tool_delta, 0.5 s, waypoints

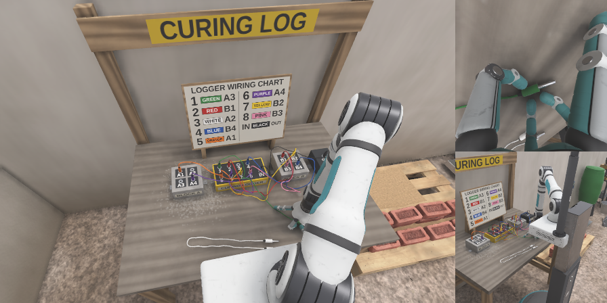R 323 968 390, -1 100 -3, -30 -3 -95, 32, tips 0 -24 133, 113 -37 129, 14 19 132, -14 20 132, -111 -36 131. Base. Camera 976, 0 76 64, 100 0 0

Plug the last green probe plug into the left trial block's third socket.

R500500508500500500499t500500500i500500500m500500500r500500500l496498495 B500500500
